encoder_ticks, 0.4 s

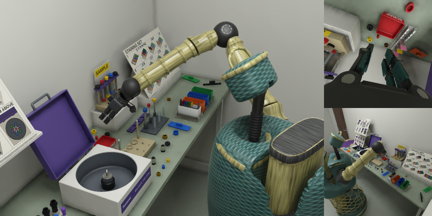R joints 133 12 61 105 -91 -46 71, 743 189 961, 56 27 -78, -44 90 -1, 33. Torso joints 432. Base. Camera -598 977 1922, 66 -55 -52, -65 -76 -2
3557,2180,2740,3245,1012,1527,2857,33,432,0,0,2048

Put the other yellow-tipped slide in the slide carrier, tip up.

3520,2072,2761,3135,1017,1521,2864,36,432,0,0,2048
